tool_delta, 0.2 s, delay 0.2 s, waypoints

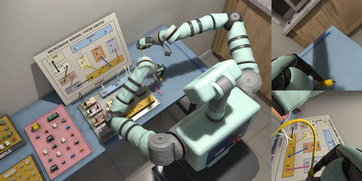R -42 1055 817, -33 89 30, -94 -32 -9, 2, tips 13 28 104, 13 48 106, 6 37 55. L 55 1180 716, -2 100 -6, -70 -5 -72, 1, tips 13 -29 104, 15 -48 106, 5 -37 53. Base. Camera 1289, -6 88 47, 100 6 0

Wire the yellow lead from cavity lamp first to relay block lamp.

R513508499502519529499t500505499i500494498m500500500 L492507473499482492499t503489496i501512496m500500500 B500500500
